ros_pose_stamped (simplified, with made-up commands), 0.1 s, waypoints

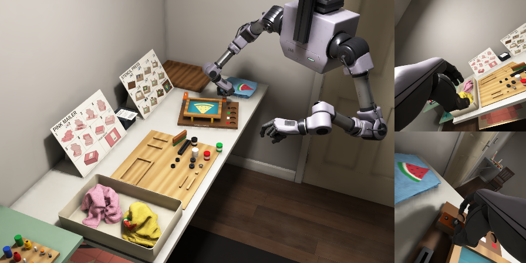R 18 -579 89, -5 -5 -100, -73 68 0, 15, tips 16 25 109, 23 67 110, 5 43 74, -11 40 66, -27 38 59. L 434 181 411, 34 -41 -84, -54 65 -54, 40, tips 15 -19 124, 23 -74 126, 5 -74 125, -11 -40 66, -27 -38 59. Base. Camera 1511 1119 1450, -49 -65 -59, -80 60 1
right_pose: {position: {x: 0.0183, y: -0.5788, z: 0.0894}, orientation: {x: 0.400, y: -0.916, z: 0.013, w: 0.030}}
right_gripper: {position: 0.0154}
right_thumb: {thumb_x: 0.0156, thumb_y: 0.0250, thumb_z: 0.1086}
right_index: {index_x: 0.0227, index_y: 0.0673, index_z: 0.1099}
right_middle: {middle_x: 0.0050, middle_y: 0.0435, middle_z: 0.0741}
right_ring: {ring_x: -0.0113, ring_y: 0.0402, ring_z: 0.0658}
right_little: {little_x: -0.0271, little_y: 0.0376, little_z: 0.0594}
left_pose: {position: {x: 0.4336, y: 0.1812, z: 0.4114}, orientation: {x: -0.328, y: 0.903, z: -0.262, w: 0.096}}
left_gripper: {position: 0.0404}
left_thumb: {thumb_x: 0.0151, thumb_y: -0.0189, thumb_z: 0.1242}
left_index: {index_x: 0.0230, index_y: -0.0745, index_z: 0.1255}
left_middle: {middle_x: 0.0050, middle_y: -0.0742, middle_z: 0.1252}
left_ring: {ring_x: -0.0113, ring_y: -0.0399, ring_z: 0.0662}
left_little: {little_x: -0.0270, little_y: -0.0375, little_z: 0.0593}
base: {forward: 0.0000, left: 0.0000, turn_left: 0.000}

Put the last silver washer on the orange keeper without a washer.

right_pose: {position: {x: 0.1326, y: -0.4885, z: 0.0989}, orientation: {x: 0.215, y: -0.976, z: 0.005, w: 0.025}}
right_gripper: {position: 0.0188}
right_thumb: {thumb_x: 0.0156, thumb_y: 0.0230, thumb_z: 0.1086}
right_index: {index_x: 0.0227, index_y: 0.0703, index_z: 0.1099}
right_middle: {middle_x: 0.0050, middle_y: 0.0435, middle_z: 0.0742}
right_ring: {ring_x: -0.0114, ring_y: 0.0402, ring_z: 0.0659}
right_little: {little_x: -0.0271, little_y: 0.0376, little_z: 0.0595}
left_pose: {position: {x: 0.4337, y: 0.1808, z: 0.4113}, orientation: {x: -0.328, y: 0.902, z: -0.262, w: 0.096}}
left_gripper: {position: 0.0400}
left_thumb: {thumb_x: 0.0152, thumb_y: -0.0197, thumb_z: 0.1245}
left_index: {index_x: 0.0234, index_y: -0.0738, index_z: 0.1256}
left_middle: {middle_x: 0.0050, middle_y: -0.0740, middle_z: 0.1252}
left_ring: {ring_x: -0.0115, ring_y: -0.0402, ring_z: 0.0660}
left_little: {little_x: -0.0273, little_y: -0.0377, little_z: 0.0590}
base: {forward: -0.0002, left: -0.0003, turn_left: 0.000}
